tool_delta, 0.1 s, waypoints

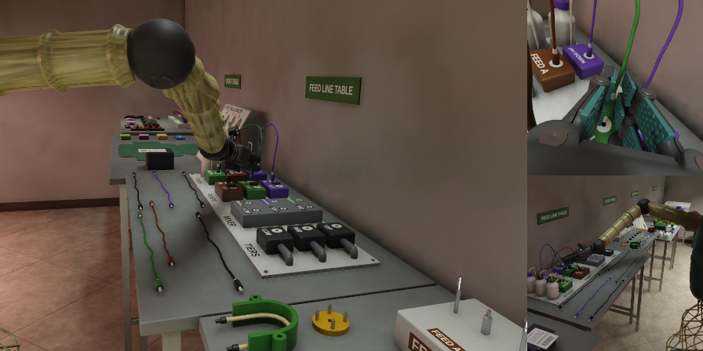R -25 270 1383, 46 36 81, 87 0 -50, 12. Camera 378, 1 22 98, 100 -4 0

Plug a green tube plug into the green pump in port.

R499500500500499500497
